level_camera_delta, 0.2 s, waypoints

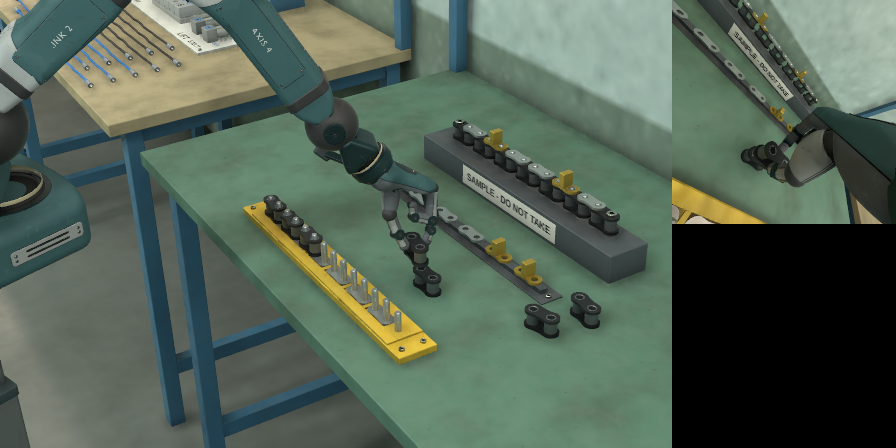R 78 860 1436, 8 98 -17, 93 -1 36, 11, tips 15 29 124, 15 65 125, 6 45 63. Base. Camera 950, -2 50 87, 100 5 0

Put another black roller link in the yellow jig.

R450493519500494501489t501508498i501492498m500500500 B500500500
